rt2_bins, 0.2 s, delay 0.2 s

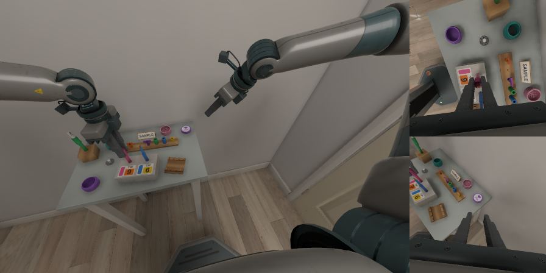R 576 -155 202, 43 36 -83, 64 -76 0, 32. L 518 209 114, 0 0 -100, 99 -12 0, 18. Base. Camera 133 -19 529, 67 -16 -72, -24 -97 0

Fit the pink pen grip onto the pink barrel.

0 128 128 128 128 128 128 190 128 128 128 128 128 128 174 128 128 128
